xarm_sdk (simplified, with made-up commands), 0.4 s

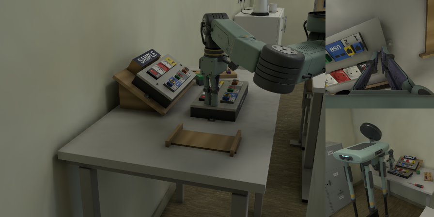R 561 0 61, 0 0 -100, 46 89 0, 8. Base. Camera 495 1167 464, 19 -92 -35, -98 -19 -1
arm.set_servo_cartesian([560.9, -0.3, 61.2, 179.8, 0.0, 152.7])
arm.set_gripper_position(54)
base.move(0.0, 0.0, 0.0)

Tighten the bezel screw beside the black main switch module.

arm.set_servo_cartesian([559.5, -1.9, 61.2, 179.8, 0.0, 135.7])
arm.set_gripper_position(0)
base.move(-0.2, 0.0, 0.0)
